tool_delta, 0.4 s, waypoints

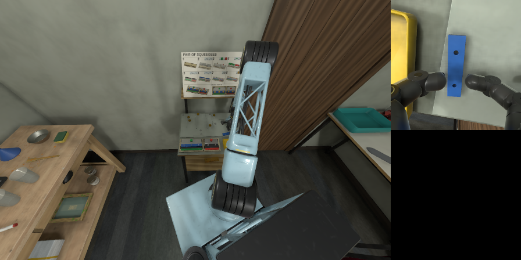R 300 906 705, 0 100 -3, -19 3 98, 26, tips 0 -26 158, 30 125 157, 0 23 160, -30 124 157. Camera 936, 0 78 63, 100 0 0

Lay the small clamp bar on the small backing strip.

R500500514500500500499t500500500m500500500r500500500
